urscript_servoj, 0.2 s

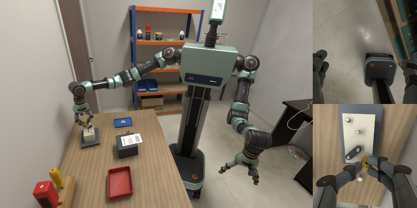R joints 35 51 50 40 -96 17, 477 -663 107, 0 0 -100, 68 -73 0, 7, tips 0 -13 145, 12 11 146, -12 12 146. L joints 29 -1 86 -1 -115 90, 551 229 85, 0 0 -100, 0 -100 0, 126, tips 0 75 145, 12 -74 147, -12 -74 147. Torso joints 752. Base. Camera 1087 -51 724, -83 -21 -52, -28 96 5
servoj([0.6061, 0.8924, 0.8758, 0.7045, -1.6765, 0.2936]) # right
rq_move(241) # right
set_thumb([0.000, -0.013, 0.145]) # right
set_index([0.012, 0.011, 0.146]) # right
set_middle([-0.012, 0.012, 0.146]) # right
servoj([0.5011, -0.0197, 1.5051, -0.0190, -2.0053, 1.5717]) # left
rq_move(0) # left
set_thumb([0.000, 0.075, 0.145]) # left
set_index([0.012, -0.074, 0.147]) # left
set_middle([-0.012, -0.074, 0.147]) # left
set_torso([0.752])
set_base([0.000, 0.000, 0.0000])

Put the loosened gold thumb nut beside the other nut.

servoj([0.6057, 0.8924, 0.8767, 0.7048, -1.6767, 0.2953]) # right
rq_move(201) # right
set_thumb([0.000, -0.023, 0.146]) # right
set_index([0.012, 0.021, 0.147]) # right
set_middle([-0.012, 0.021, 0.147]) # right
set_base([0.000, 0.000, 0.0002])
